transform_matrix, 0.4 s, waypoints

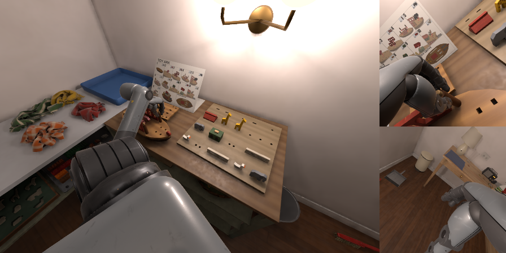R 421 -437 340, 0 0 -100, 36 -93 0, 96, tips 17 -13 122, 29 106 123, 6 107 125, -18 107 121. L 321 623 127, 2 3 -100, -95 -31 -3, 9, tips 17 -33 123, 25 -59 125, 6 -59 125, -14 -42 57. Base. Head 52 46. Camera 100 63 614, 43 55 -72, 78 -62 0
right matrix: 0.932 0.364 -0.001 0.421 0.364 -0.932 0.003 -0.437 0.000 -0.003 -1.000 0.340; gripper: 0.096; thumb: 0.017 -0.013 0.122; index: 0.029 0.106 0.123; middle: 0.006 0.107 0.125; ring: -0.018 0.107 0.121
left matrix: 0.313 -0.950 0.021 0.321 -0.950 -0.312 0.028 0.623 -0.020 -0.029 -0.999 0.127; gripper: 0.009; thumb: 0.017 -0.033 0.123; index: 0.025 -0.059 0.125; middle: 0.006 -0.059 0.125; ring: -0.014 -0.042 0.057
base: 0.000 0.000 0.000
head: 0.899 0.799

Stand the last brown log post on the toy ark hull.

right matrix: 0.932 0.364 -0.001 0.421 0.364 -0.932 0.003 -0.437 0.000 -0.003 -1.000 0.341
left matrix: 0.313 -0.950 0.020 0.321 -0.950 -0.312 0.027 0.623 -0.019 -0.027 -0.999 0.125; gripper: 0.015; thumb: 0.017 -0.030 0.123; index: 0.025 -0.062 0.125; middle: 0.006 -0.063 0.125; ring: -0.013 -0.042 0.058
